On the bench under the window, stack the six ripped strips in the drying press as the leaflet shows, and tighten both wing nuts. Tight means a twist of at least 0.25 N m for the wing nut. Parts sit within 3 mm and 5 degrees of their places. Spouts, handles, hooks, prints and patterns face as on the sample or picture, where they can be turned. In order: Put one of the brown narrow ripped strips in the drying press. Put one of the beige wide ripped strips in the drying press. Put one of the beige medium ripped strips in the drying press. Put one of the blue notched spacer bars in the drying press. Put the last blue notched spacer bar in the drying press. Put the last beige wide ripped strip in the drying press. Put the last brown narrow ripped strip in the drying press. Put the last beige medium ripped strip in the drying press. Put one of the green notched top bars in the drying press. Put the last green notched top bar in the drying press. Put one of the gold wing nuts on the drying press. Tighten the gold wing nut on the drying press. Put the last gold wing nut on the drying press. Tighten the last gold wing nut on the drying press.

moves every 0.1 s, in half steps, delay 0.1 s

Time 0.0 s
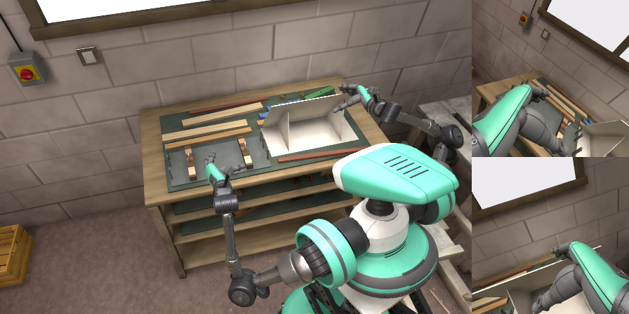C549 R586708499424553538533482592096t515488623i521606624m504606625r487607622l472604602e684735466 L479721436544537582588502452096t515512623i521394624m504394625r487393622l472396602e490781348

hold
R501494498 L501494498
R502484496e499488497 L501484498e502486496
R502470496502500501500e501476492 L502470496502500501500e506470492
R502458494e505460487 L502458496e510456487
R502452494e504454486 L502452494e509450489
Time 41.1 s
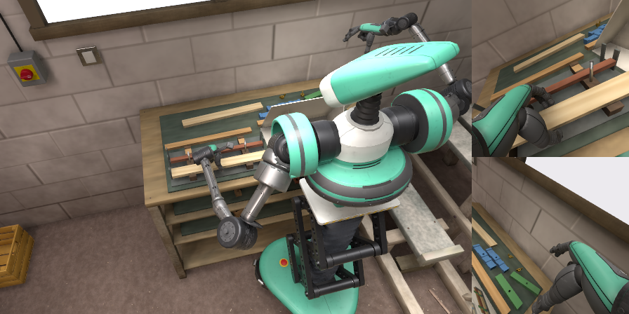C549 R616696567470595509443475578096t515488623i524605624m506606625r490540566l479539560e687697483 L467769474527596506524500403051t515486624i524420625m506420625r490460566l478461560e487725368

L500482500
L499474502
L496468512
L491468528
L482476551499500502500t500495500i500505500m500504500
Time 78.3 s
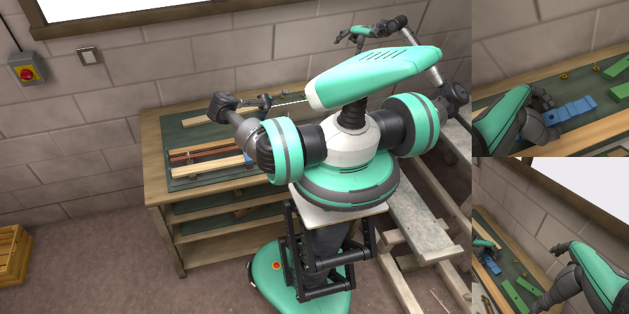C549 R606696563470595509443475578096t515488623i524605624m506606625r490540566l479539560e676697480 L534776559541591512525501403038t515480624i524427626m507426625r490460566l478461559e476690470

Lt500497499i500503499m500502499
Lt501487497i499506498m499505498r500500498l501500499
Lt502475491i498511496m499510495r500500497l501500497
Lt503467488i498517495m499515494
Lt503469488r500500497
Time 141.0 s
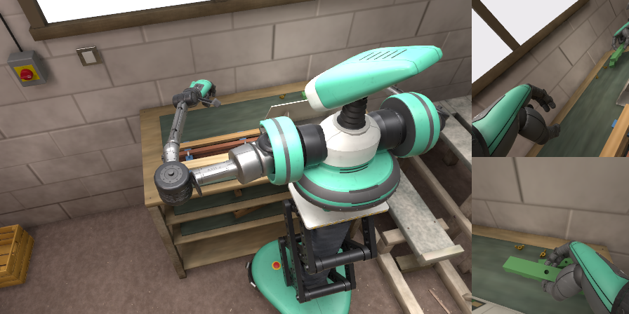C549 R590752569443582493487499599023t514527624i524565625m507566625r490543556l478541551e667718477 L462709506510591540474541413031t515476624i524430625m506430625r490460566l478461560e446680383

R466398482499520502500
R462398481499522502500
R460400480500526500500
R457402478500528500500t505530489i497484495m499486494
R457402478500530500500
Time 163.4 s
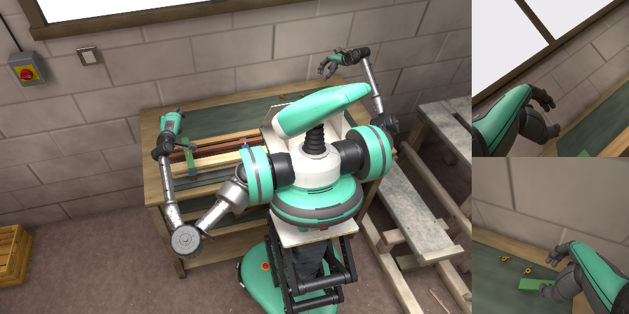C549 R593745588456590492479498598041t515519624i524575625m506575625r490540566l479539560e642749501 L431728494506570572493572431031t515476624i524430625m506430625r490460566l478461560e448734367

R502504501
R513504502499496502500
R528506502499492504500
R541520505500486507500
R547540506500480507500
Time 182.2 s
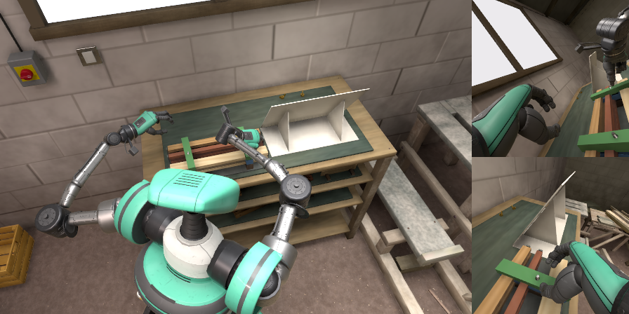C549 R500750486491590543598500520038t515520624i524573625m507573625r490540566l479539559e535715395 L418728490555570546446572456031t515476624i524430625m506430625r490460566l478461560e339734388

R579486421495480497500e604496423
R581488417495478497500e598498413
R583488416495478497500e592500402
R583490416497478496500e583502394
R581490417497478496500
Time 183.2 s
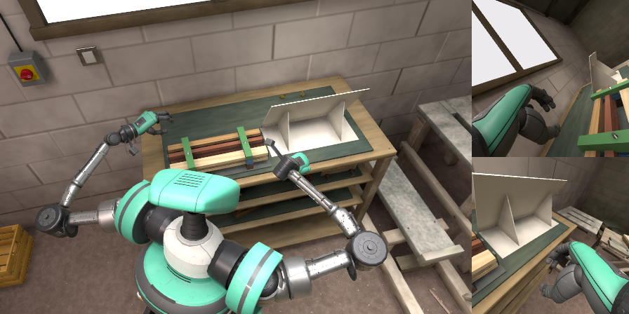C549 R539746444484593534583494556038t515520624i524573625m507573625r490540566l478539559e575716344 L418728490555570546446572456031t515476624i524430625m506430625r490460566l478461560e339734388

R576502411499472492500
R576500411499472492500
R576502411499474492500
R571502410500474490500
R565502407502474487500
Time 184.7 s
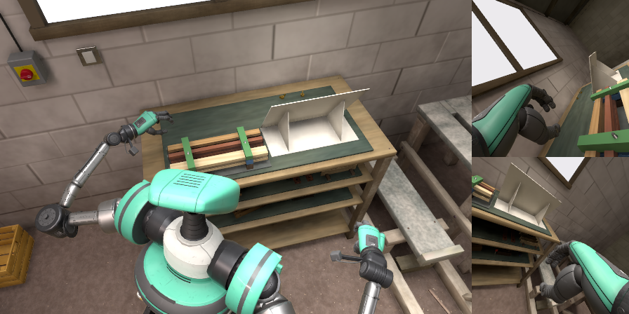C549 R584749371506592538528462588038t515520624i524573625m507573625r490540566l479539559e532731262 L418728490555570546446572456031t515476624i524430625m506430625r490460566l478461560e339734388

R510504474501494494500
R504500489
hold
hold
hold
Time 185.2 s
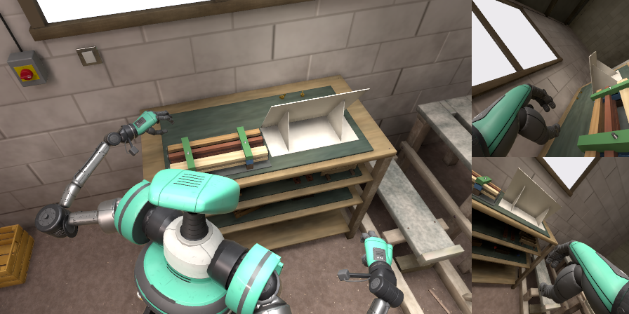C549 R586749364509591540521459589038t515520624i524573625m507573625r490540566l479539559e527735261 L418728490555570546446572456031t515476624i524430625m506430625r490460566l478461560e339734388

B501499500
B506496500
B512492500
B519487500
B525483500
B531479500
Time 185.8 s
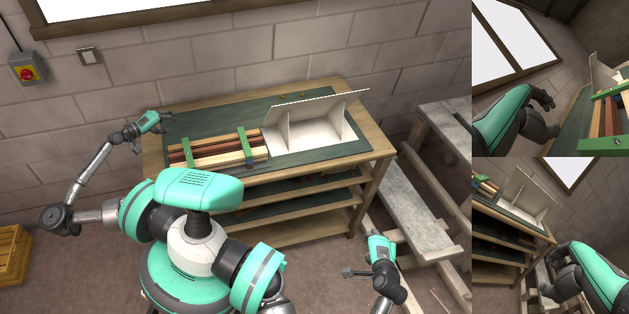C549 R590749366510591540521459589038t515520624i524573625m507573625r490540566l479539559e531735263 L422728492555570546446572456031t515476624i524430625m506430625r490460566l478461560e343734390

B536476500
B541473500
B545470500
B548468500
B550467500
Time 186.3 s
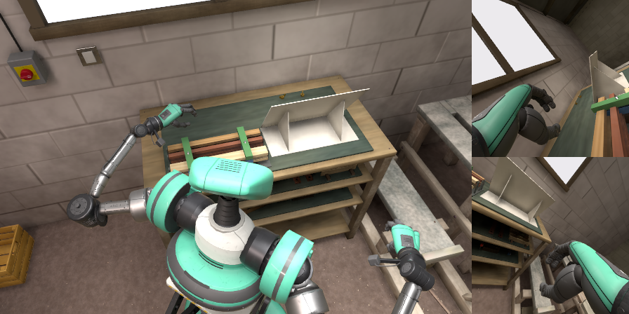C549 R611749375510591540521459589038t515520624i524573625m507573625r490540566l479539559e552735272 L443728501555570546446572456031t515476624i524430625m506430625r490460566l478461560e364734399

B551466500
B552465500
B551465500
B550466500
B548468500
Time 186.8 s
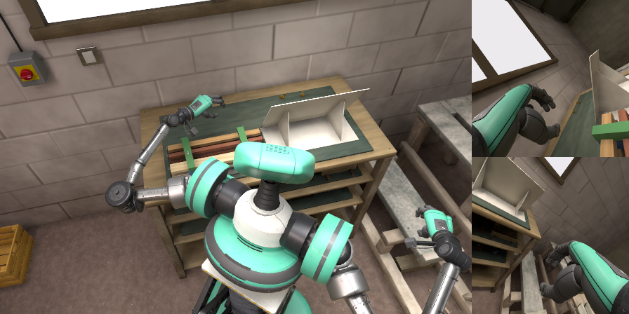C549 R640749387509591540521459589038t515520624i524573625m507573625r490540566l479539559e581735284 L472728513555570546446572456031t515476624i524430625m506430625r490460566l478461560e393734411

B546470500
B542472500
B537475500
B532478500
B527482500
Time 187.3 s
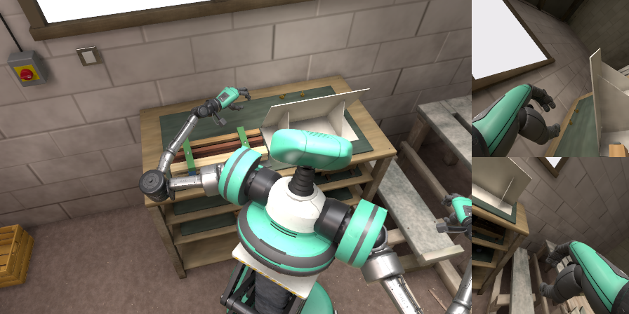C549 R666750397509591540521459589038t515520624i524573625m507573625r490540566l479539559e606735294 L497728523555570546446572456031t515476624i524430625m506430625r490460566l478461560e418734421

B521486500
B514491500
B507495500
hold
hold
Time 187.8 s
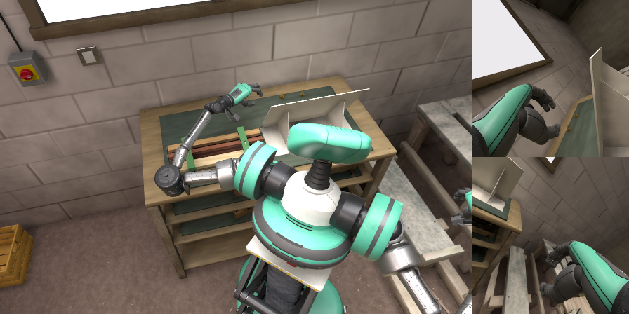C549 R676750402509591540521459589038t515520624i524573625m507573625r490540566l479539559e616735298 L508728528555570546446572456031t515476624i524430625m506430625r490460566l478461560e428734426

hold
hold
hold
hold
hold
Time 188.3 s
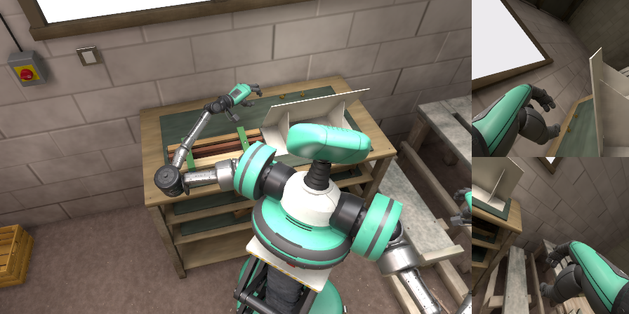C549 R676749402509591540521459589038t515520624i524573625m507573625r490540566l479539559e616735298 L508728527555570546446572456031t515476624i524430625m506430625r490460566l478461560e428734426

hold
E510496
E534487
E568475
E600464
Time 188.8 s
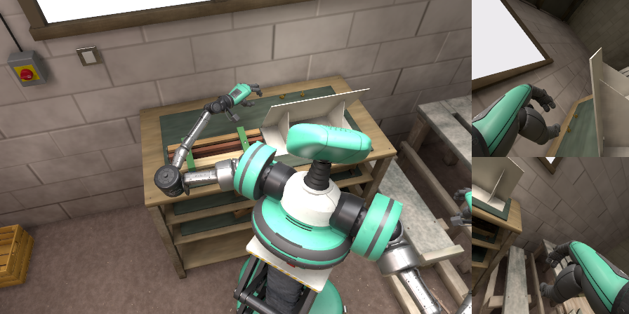C549 R676749402509591540521459589038t515520624i524573625m507573625r490540566l479539559e616735298 L508728527555570546446572456031t515476624i524430625m506430625r490460566l478461560e428734426

E619457
E618457
E598465
E563477
hold
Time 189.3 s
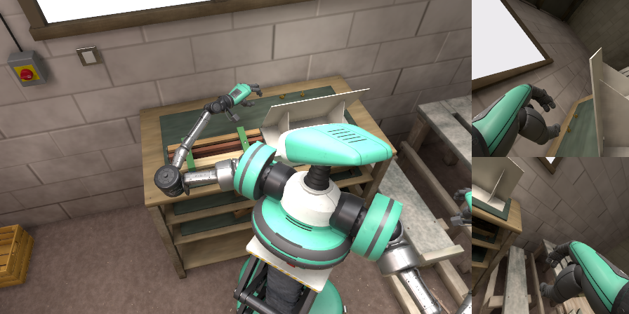C549 R676749401509591540521459589038t515520624i524573625m507573625r490540566l479539559e616735298 L508728527555570546446572456031t515476624i524430625m506430625r490460566l478461560e428734426

hold
hold
hold
hold
hold
L502504508497498501500t500504500i500496500m500497500
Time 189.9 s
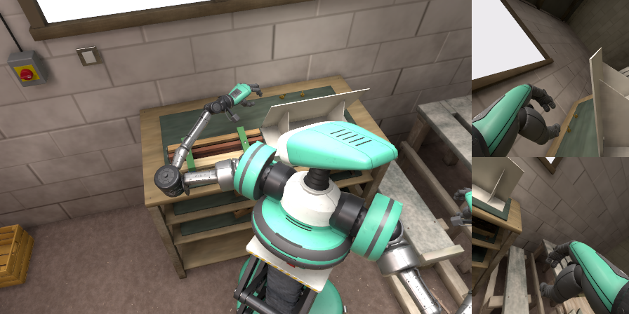C549 R676749401509591540521459589038t515520624i524573625m507573625r490540566l479539559e616735298 L508728527555570546446572456031t515476624i524430625m506430625r490460566l478461560e428734426

L504510521492496502500t500506500i500494500m500495500
L509520542484492505500
L513528560477490508500
L517536576471486511500
L520540587468484512500
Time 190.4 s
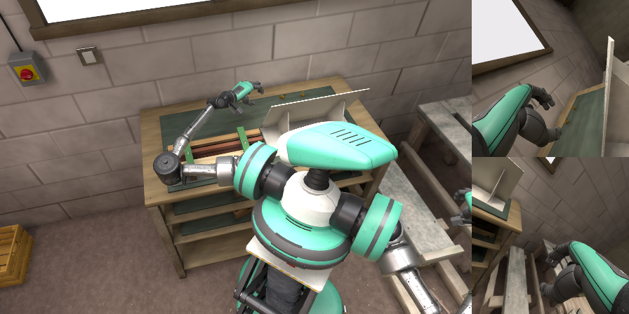C549 R676749401509591540521459589038t515520624i524573625m507573625r490540566l479539559e616735298 L509733536550577540446563445042t514482624i524425625m506425625r490460566l478461560e428726433

L525544591468482512500
L527544591470480513500
L533542585472476514500
L540540581476472514500
L547538576478468515500
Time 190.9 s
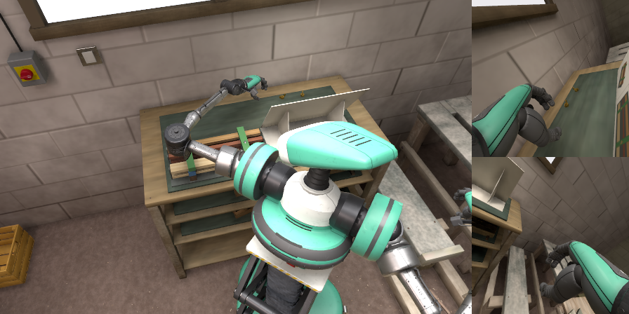C549 R676749402509591540521459589038t515520624i524573625m507573625r490540566l479539559e616735298 L516744558535591523451539422042t515482624i524425625m506425625r490460566l478461560e434716459

L552538575481466514500
L555538569482464515500
L555540565484466516500e587532587
L556542561486466517500
L557540559486466517500
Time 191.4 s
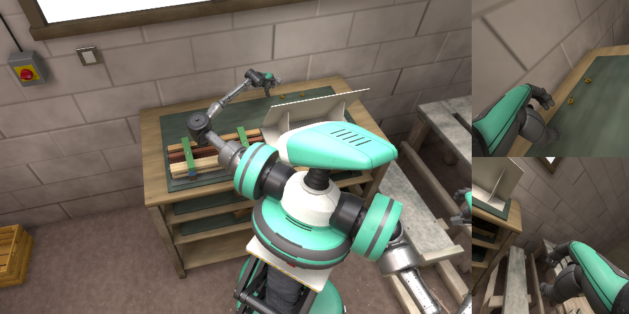C549 R676749402509591540521459589038t515520624i524573625m507573625r490540566l479539559e616735298 L529755575518597514472519406042t515482624i524425625m506425625r490460566l478461560e452725483

L557544554484464516500
L556542552485464515500
L550540546488468514500
L544532540490474513500
L532522529494480510500
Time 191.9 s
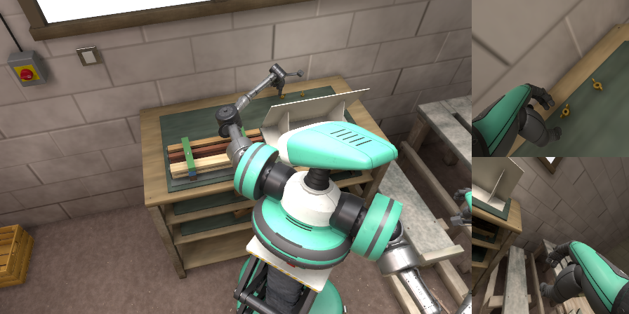C549 R676749402509591540521459589038t515520624i524573625m507573625r490540566l479539559e616735298 L542766588504600504499504400042t515482624i524425625m506425625r490460566l478461560e479730498

L520512518496486507500
L507504508
hold
hold
hold
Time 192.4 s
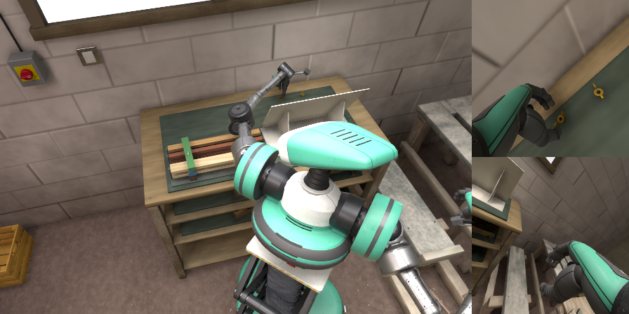C549 R676749402509591540521459589038t515520624i524573625m507573625r490540566l479539559e616735298 L545769591500600501507501400042t515482624i524425625m506425625r490460566l478461560e492730500

hold
L500506500
L500514500
L500522500498502499500
L502526501
L500526500
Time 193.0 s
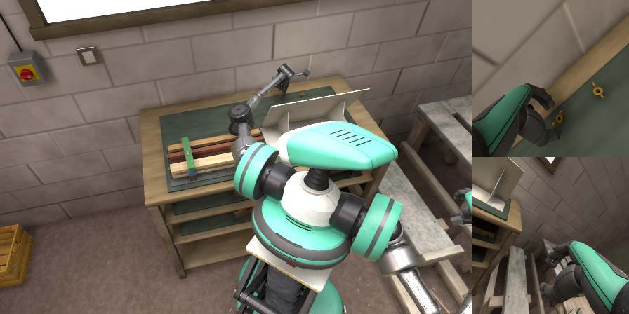C549 R676749401509591540521459589038t515520624i524573625m507573625r490540566l479539559e616735298 L545771591500600501507501400042t515482624i524425625m506425625r490460566l478461560e492731500

L500524500
L500520500
L500514500
L500506500
hold
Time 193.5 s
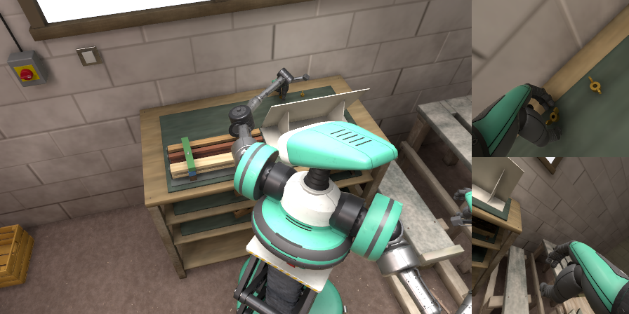C549 R676749402509591540521459589038t515520624i524573625m507573625r490540566l479539559e616735298 L546777591500600500506500400042t515482624i524425625m506425625r490460566l478461560e493733500

Lt500497500i500502500m500502500
Lt500491500i500508500m500508500
Lt500488500i500511500m500511500
Lt500489500i500511500m500511500
Lt500490500i500511500m500511500
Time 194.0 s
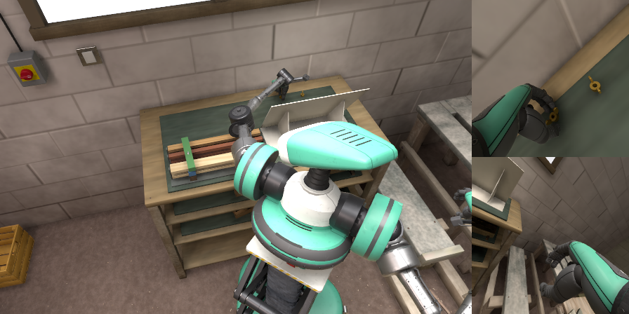C549 R676749401509591540521459589038t515520624i524573625m507573625r490540566l479539559e616735298 L546777591500600500506500400025t515473624i524433625m506433625r490460566l478461560e493733500

Lt501499500i500501500m500501500
Lt501494498i499503499m500503499r500500498l501499498
Lt502487496i499506498m500505498r500500497
Lt502483495i499509498m499509497l501500497
Lt501486496r500500497l501500497
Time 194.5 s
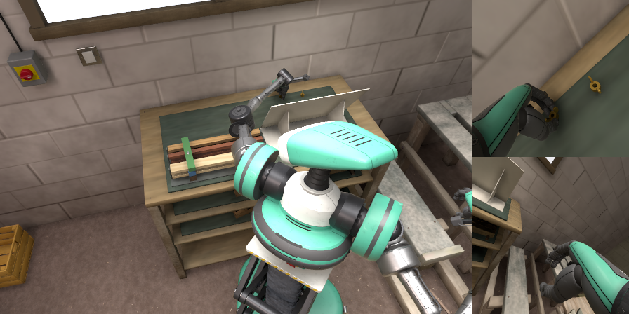C549 R676749402509591540521459589038t515520624i524573625m507573625r490540566l479539559e616735298 L546777591500600500506500400011t515465623i523439625m506440624r490459564l479460558e493733500

Lr500500497
Lt501487496i498509497r500500497l500500498
Lt501489497i499508498m500504499r500500497l500500498
Lt501492497i499506498m501503499l500500498
L500498500t501491497r500499497l500499498
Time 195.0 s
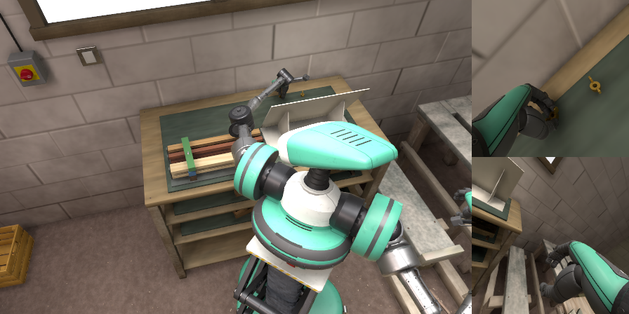C549 R676749402509591540521459589038t515520624i524573625m507573625r490540566l479539559e616735298 L546777591500600500506500400009t515465624i524440625m506442624r490460560l479461554e493733500

L500494500l500499498
L501482498r500499498l500499498
L500470496
L500460488500506500500r499499498l500499499
L500458479500512500500
